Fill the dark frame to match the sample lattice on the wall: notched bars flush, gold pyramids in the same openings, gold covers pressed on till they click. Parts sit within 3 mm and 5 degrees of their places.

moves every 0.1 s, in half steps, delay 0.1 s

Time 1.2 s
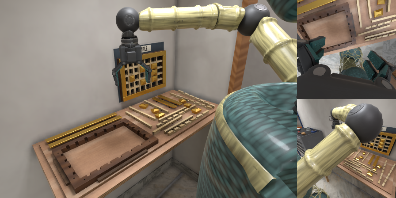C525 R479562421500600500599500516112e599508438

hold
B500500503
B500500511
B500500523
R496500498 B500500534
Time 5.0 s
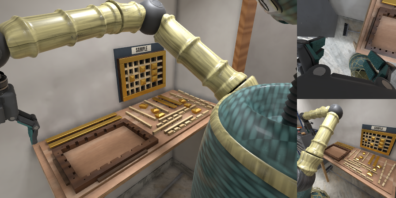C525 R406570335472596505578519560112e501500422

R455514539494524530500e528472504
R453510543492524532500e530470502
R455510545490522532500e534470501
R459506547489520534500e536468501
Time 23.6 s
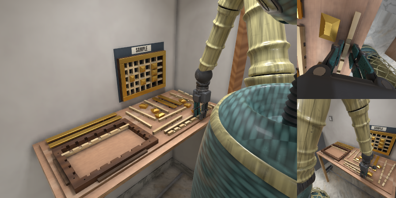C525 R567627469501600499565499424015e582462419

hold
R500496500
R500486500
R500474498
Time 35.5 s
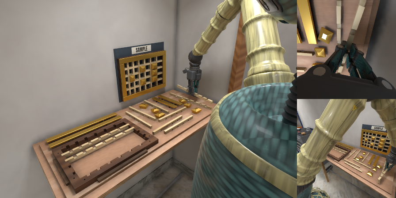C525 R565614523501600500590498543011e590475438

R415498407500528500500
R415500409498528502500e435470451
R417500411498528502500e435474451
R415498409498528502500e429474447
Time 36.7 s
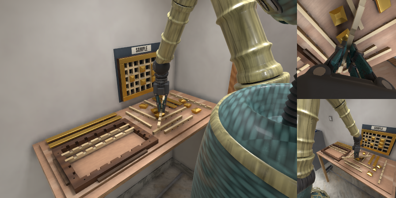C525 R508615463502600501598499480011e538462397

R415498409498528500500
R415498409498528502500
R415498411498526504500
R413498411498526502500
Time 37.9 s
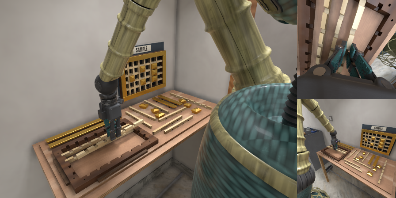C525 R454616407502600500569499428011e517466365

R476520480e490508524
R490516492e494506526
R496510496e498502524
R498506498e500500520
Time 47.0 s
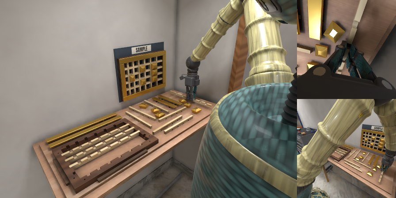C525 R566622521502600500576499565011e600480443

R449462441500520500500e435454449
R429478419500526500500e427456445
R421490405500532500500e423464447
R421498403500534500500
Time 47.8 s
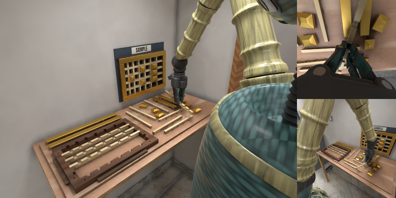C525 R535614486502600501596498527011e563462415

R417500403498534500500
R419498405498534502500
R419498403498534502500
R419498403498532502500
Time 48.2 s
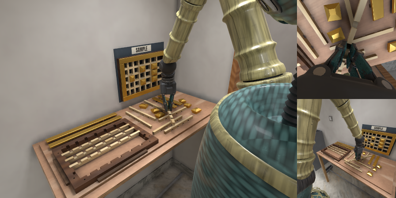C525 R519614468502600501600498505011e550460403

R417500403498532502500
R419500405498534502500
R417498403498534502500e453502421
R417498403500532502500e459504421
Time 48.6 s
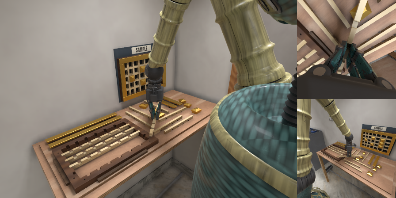C525 R499615444501600500597499476011e532460379

R419498405500532502500e457508415
R417500401498534502500e469508428
R417498401498534502500e493502458
R417498405498534502500e506498484
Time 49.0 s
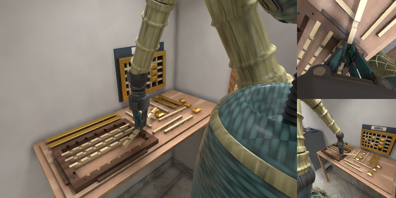C525 R483615425501600501590499455011e524462365

R417496405496532502500e504498494
R419498407496530502500e498502494
R425500415498528502500e492504496
R441508433498524502500e486506504
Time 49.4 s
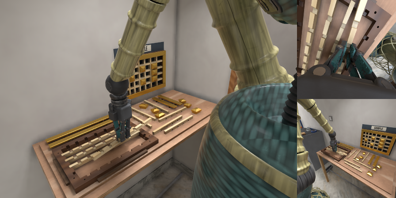C525 R463615402501600500574499433011e522463359

R457514455498516502500e484508512
R478518476498508502500e488508522
R490516492e492506526
R496512498e496502526
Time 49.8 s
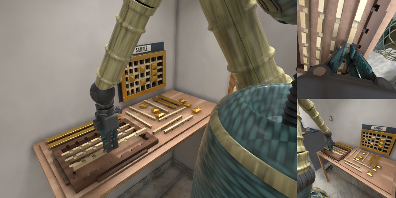C525 R456619394501600500566499425011e519464362

R498506498e498500520
Re500500510
R500500500
R500500502500502500500
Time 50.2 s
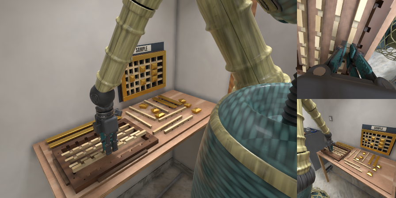C525 R455620393500600499567499425011e519464365

hold
hold
R500504500e500502508
R498508502502500500500e496504518
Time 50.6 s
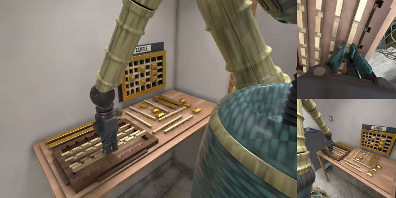C525 R455620394500600499566499425011e519465365

R498508502e496502520
R498506500e498502516
R500508498
R502510498
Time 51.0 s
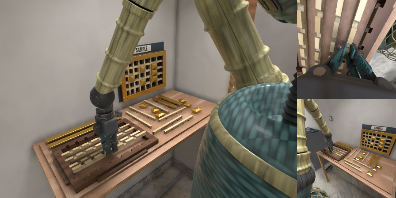C525 R455622394500600500566500425011e519465370

R502518500
R502524500
R500522498
R500522498
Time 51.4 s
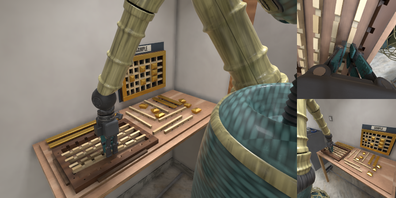C525 R455624394499600499566500425012e518466371

hold
hold
R500516498
R500508498
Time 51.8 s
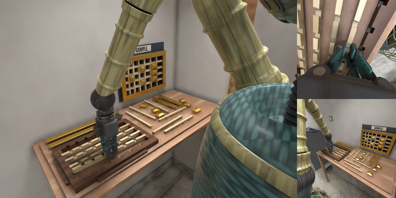C525 R455624394500600500566500425012e517466369

R500500498
R500494498
R502490498500500498500
hold
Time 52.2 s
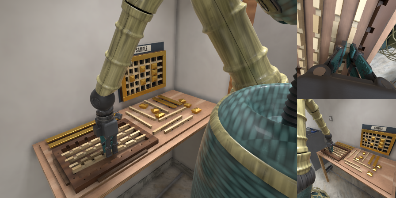C525 R455623394500600500566500425011e518466369

R502496500
hold
hold
hold
R500494498500500498500
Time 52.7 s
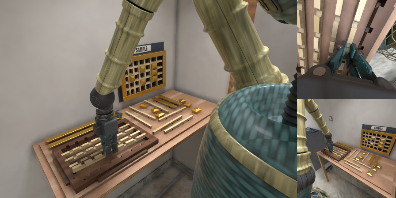C525 R455623394501600500566499425011e518465369

R500488498502500496500
R500490498504500496500e502498488
R500496498504500496500e500500494
R498500500504500498500e498502500
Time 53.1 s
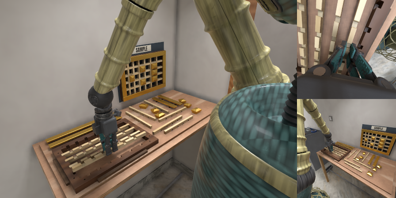C525 R455621393503600502567499425011e518465366

R498500500502500498500e500500504
Re500500504
hold
hold
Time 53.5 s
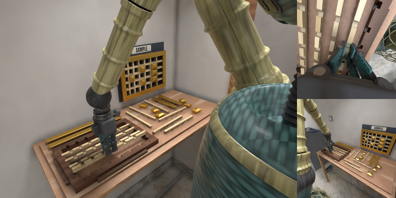C525 R455621393505600503566499425011e518465367

hold
R500504500502500500500e498500506
R500508500e498502512
R500512500e496504516
R502512500e494504518
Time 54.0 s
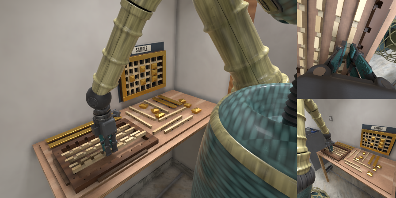C525 R455622394505600504566500425011e518466369

R502516500
R500522500
R500518500
R500510500
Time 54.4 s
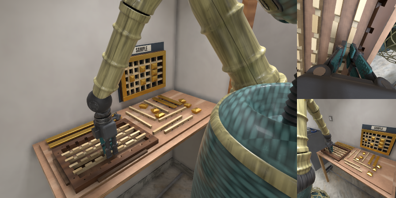C525 R455626394505600504566500425011e515468371

hold
hold
R500502500500500500510
hold
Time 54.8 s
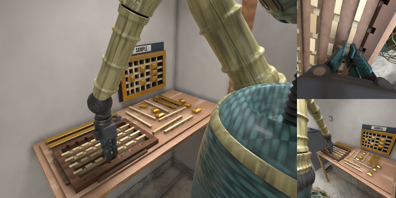C525 R455627394504600504567500425012e515468371

hold
R500500498
hold
hold
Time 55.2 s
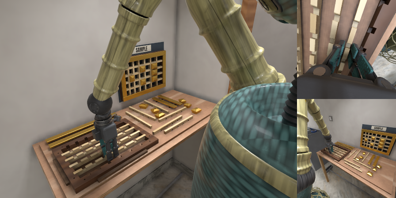C525 R455627394504600504567500425022e514468371

hold
hold
R502488500
R502474502500498500500
R504458510500492500500
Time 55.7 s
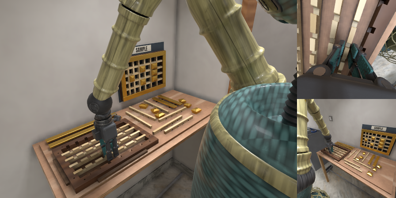C525 R455626394504600504567500425022e515467371

R508450526500484500504
R523464560498462500500e555482575
R535484591496440500500
R544498613494428498500
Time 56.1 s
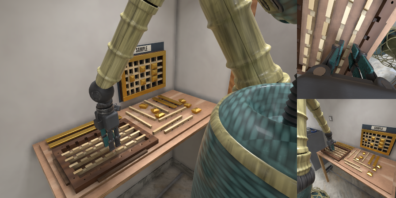C525 R459617403503600504581499442026e529463386

R544500613496426500500
R544500611498426500500e576520635
R546498615498424500500e584528635
R546500617498424500500e590536627
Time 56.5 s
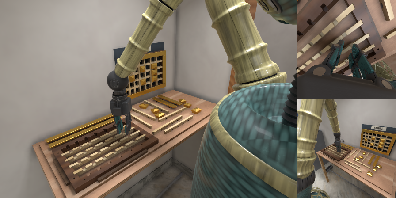C525 R467616425502600501599498488026e541465409

R544502615498426500500e596544619
R542500609500428502500e596550609
R540502601500434502500e587550593
R529512576500450500500e557544567
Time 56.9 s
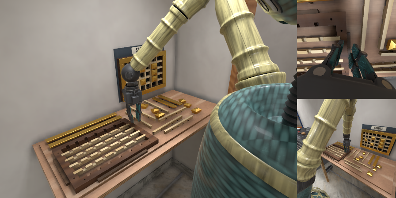C525 R478616450501600500590499543026e563475436

R517524548500468500500e527536544
R506526522502484500500e502520522
R502522508502494500500
R500512502
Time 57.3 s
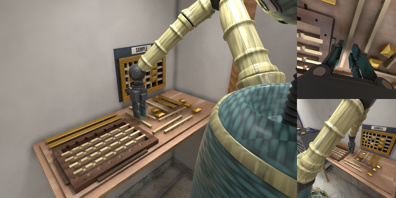C525 R482621462501600499575500566026e571484448

R500506500
R500502498
hold
R498500498
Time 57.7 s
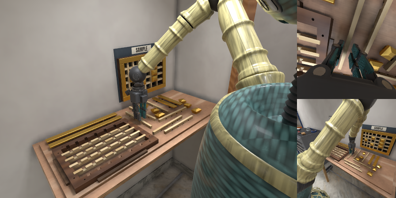C525 R483623463501600500575500566026e570484448

hold
R498500498
R498504500
R498510502502500498500
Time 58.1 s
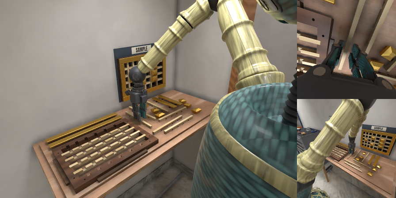C525 R482623462501600500575500566026e569484448

R498512502
R498512500
R502508500
R502504500
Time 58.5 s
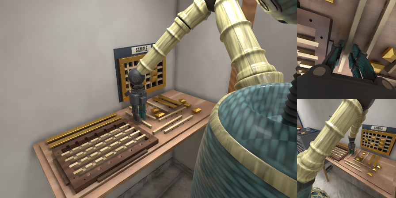C525 R482626463502600500575498566026e567485448

R500502498
hold
hold
hold
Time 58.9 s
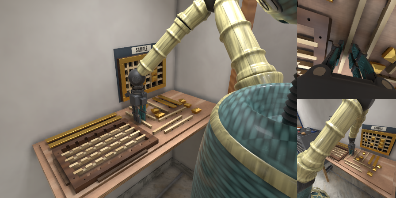C525 R482626463502600500575499566026e567485448

R500500500500500500474
hold
hold
hold
hold
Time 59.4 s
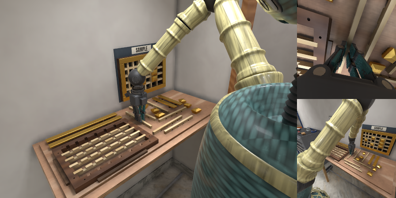C525 R482626463502600500575499566011e567485448

hold
R498492500
R498482500
R500466498
R500454496e528486490
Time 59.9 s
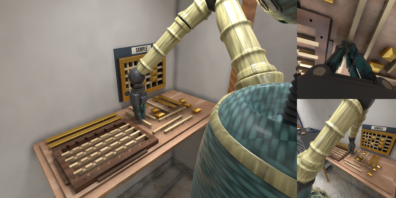C525 R482622463501600500575499566011e569483447

R488452480e516484486
R467456454e490478474
R449472429e459476465
R437488409e435480461
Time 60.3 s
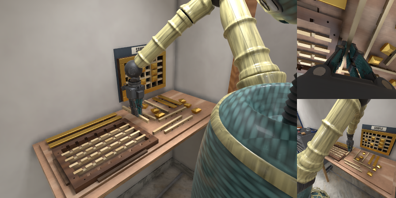C525 R476614454502600501575498566011e566479441

R430498399e425484459
R428500397e423488457
R428500395e423492455
R430500397e425494455
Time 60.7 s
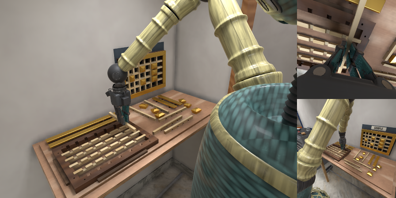C525 R460613431502600501575498566011e549475431

R430500399e427496453
R426500397e427500449
R426500397e427502447
R428500397e429504445
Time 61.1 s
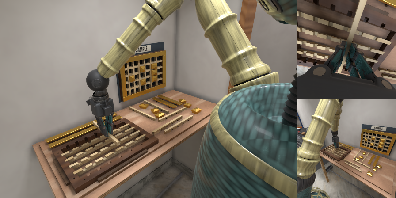C525 R444614409502600501575498566011e531475419

R431500401498500502500e435506447
R435500407e439510449
R445504421e447512457
R459512441
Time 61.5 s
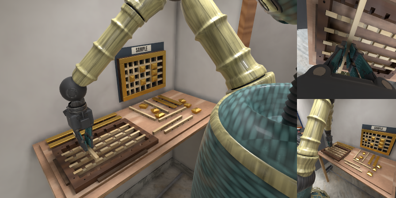C525 R431614390502600501575498566011e520476410

R473518464
R488518484
R496516494
R500510498
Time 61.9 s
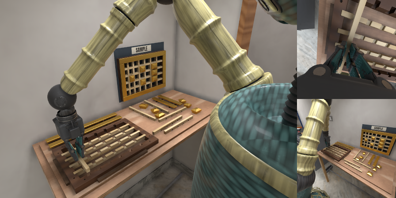C525 R426618383501600500575499566011e512479404

R500506500
hold
hold
R500498502
hold
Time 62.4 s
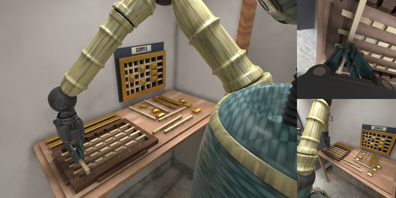C525 R426619383501600500575499566011e511480404

hold
R502506500
R502510500502500498500
R500512500
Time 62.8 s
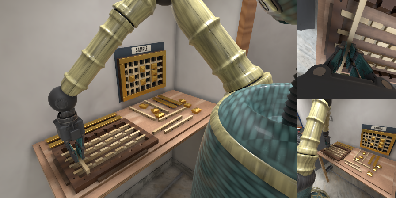C525 R426619383501600500575499566011e511480404

R500510498
R500510500
R500512500
R500512500
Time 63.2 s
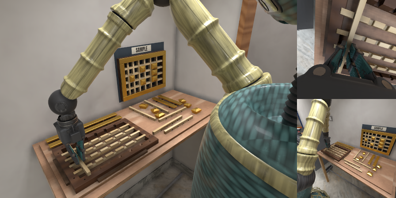C525 R426622383502600501575498567011e509481403

R502510500
hold
hold
R500502500500500500510
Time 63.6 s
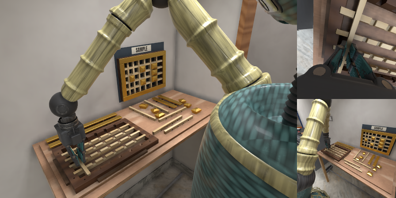C525 R426624383502600501575498567011e508481403

hold
hold
hold
hold
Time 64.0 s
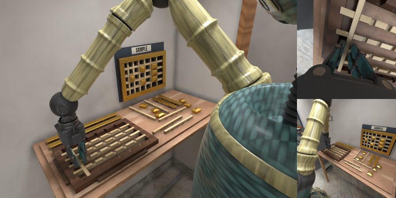C525 R426624383502600501575498567021e509481403

hold
R500492500
R504480504
R516468524e530486520
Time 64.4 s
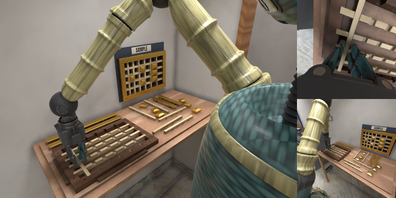C525 R426623384502600501575498567021e510480403

R529466546500500500505e547482535
R543478573500498500500e555486547
R555492591e559490557
R561498599500498500500e563494563
